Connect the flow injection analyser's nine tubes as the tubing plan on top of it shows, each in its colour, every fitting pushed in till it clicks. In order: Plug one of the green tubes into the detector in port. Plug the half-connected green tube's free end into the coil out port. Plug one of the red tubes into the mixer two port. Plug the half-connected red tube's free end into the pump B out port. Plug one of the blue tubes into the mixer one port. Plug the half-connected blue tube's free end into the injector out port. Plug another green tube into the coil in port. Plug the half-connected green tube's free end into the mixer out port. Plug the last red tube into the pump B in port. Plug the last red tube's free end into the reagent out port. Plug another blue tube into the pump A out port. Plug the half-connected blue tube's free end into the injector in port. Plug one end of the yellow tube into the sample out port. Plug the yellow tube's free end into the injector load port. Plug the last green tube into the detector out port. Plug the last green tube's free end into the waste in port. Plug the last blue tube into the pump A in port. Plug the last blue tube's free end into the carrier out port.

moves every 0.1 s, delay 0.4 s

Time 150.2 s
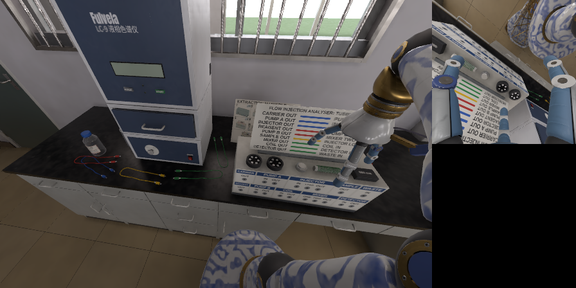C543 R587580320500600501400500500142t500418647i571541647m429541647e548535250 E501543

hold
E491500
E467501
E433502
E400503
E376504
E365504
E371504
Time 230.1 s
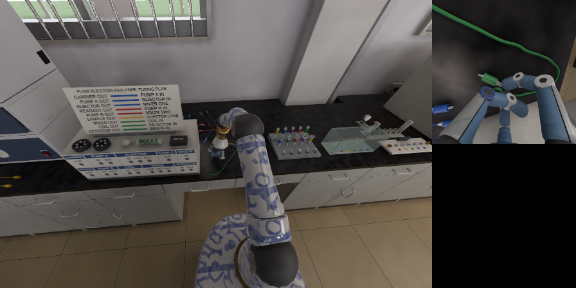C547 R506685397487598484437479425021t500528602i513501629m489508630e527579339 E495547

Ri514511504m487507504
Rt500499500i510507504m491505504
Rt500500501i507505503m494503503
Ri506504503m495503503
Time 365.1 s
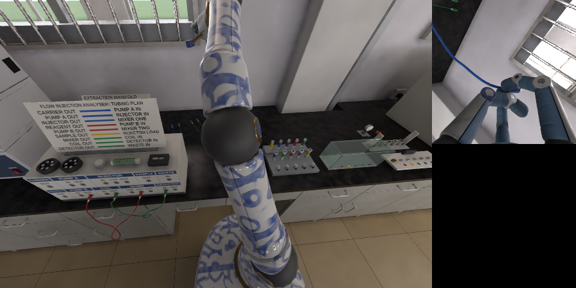C547 R493538423475546585487411544013t500528602i508499628m492500629e510545296 E495547

B472505500
B485503500
hold
hold
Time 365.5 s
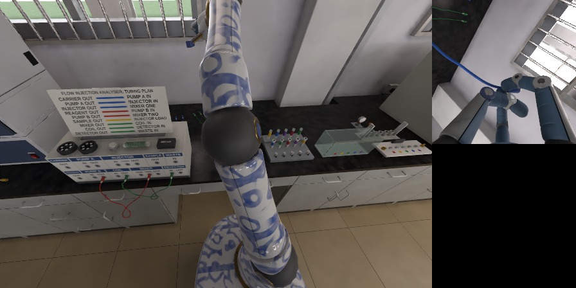C547 R493538423475546585487411544014t500528601i508499628m492500629e510545299 E495547

hold
hold
hold
hold
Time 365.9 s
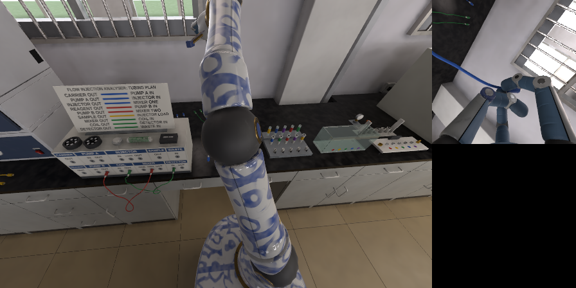C547 R493538423475546585487411544013t500528602i508499628m492500629e510545296 E495547

hold
hold
hold
hold
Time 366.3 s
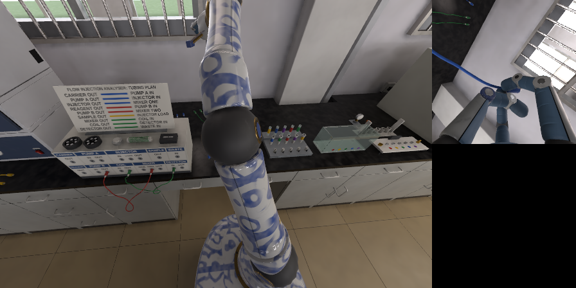C547 R493538423475546585487411544014t500528601i508499628m492500629e510545296 E495547

hold
hold
hold
hold
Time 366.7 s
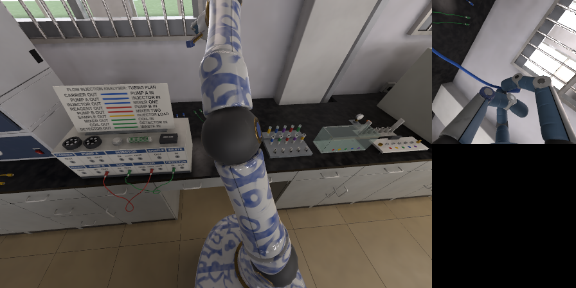C547 R493538423475546585487411544014t500528601i508499628m492500629e510545296 E495547

hold
hold
hold
hold
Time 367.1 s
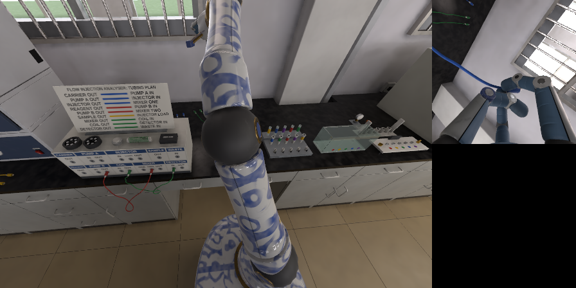C547 R493538423475546585487411544013t500528602i508499628m492500629e510545296 E495547

hold
hold
hold
hold
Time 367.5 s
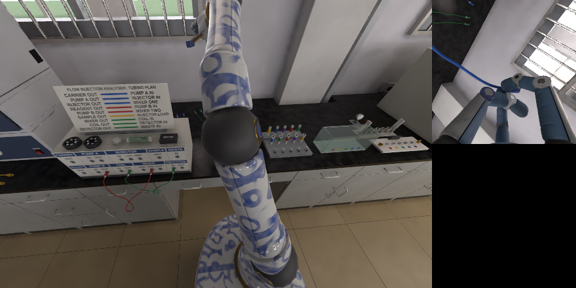C547 R493538423475546585487411544014t500528601i508499628m492500629e510545296 E495547

hold
hold
hold
hold
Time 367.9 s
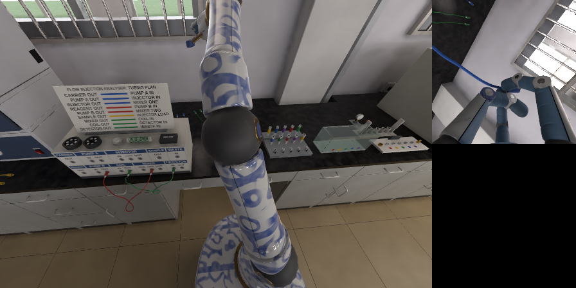C547 R493538423475546585487411544013t500528602i508499628m492500629e510545296 E495547

hold
hold
hold
hold
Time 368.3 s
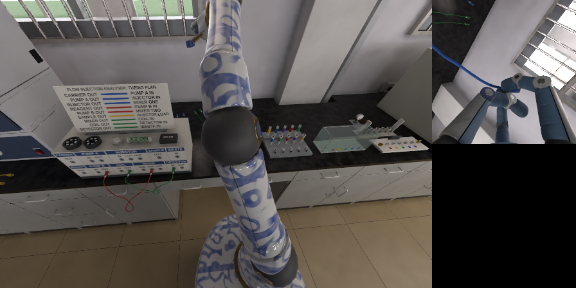C547 R493538423475546585487411544014t500528601i508499628m492500629e510545296 E495547

hold
hold
hold
hold
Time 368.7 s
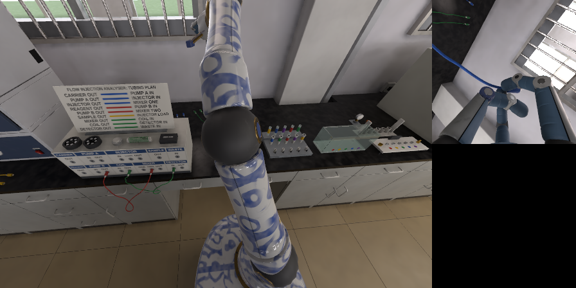C547 R493538423475546585487411544014t500528601i508499628m492500629e510545296 E495547

hold
hold
hold
hold
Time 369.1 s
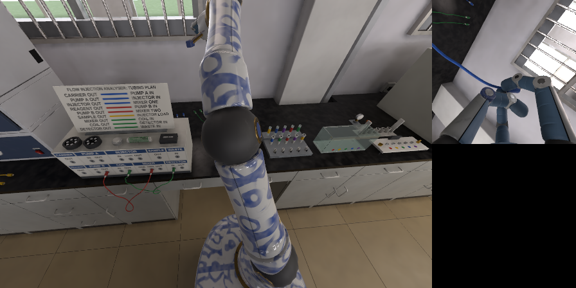C547 R493538423475546585487411544013t500528602i508499628m492500629e510545296 E495547

hold
hold
hold
hold
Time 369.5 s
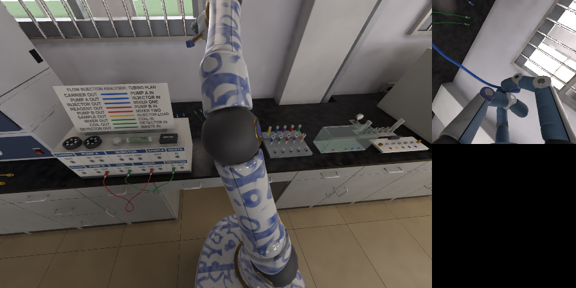C547 R493538423475546585487411544014t500528601i508499628m492500629e510545296 E495547

hold
hold
hold
hold
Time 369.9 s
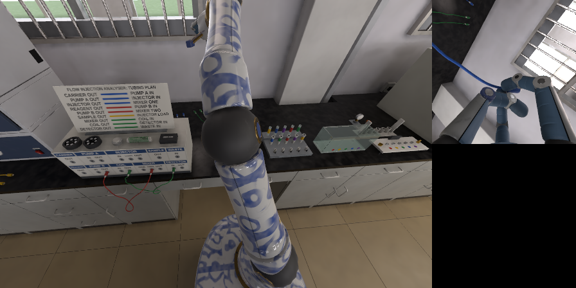C547 R493538423475546585487411544013t500528602i508499628m492500629e510545296 E495547

hold
hold
hold
hold
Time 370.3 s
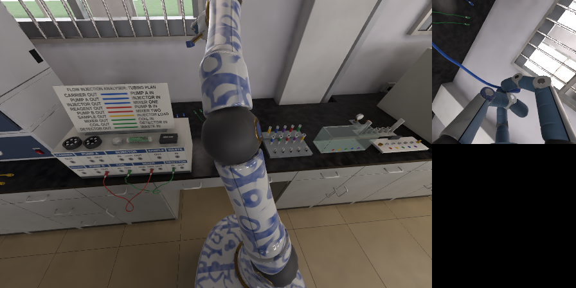C547 R493538423475546585487411544014t500528601i508499628m492500629e510545296 E495547

hold
hold
hold
hold
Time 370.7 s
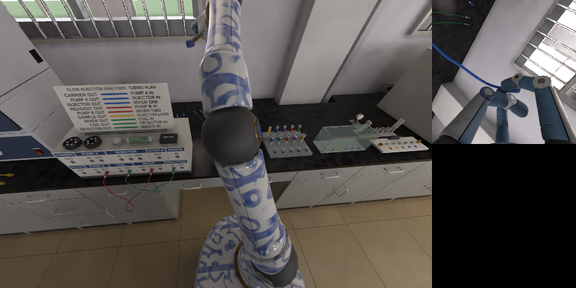C547 R493538423475546585487411544014t500528601i508499628m492500629e510545296 E495547

R500500500e507497499
Re514494498
Re516493498
Re515494499
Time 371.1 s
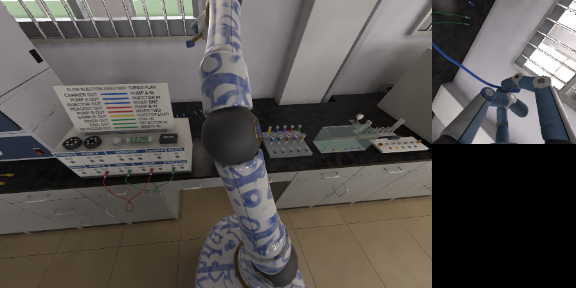C547 R493538423475546585487411544013t500528602i508499628m492500629e510545296 E495547

R500500500e514496500
R500500500e514496500
Re514497501
R501505500498500500500
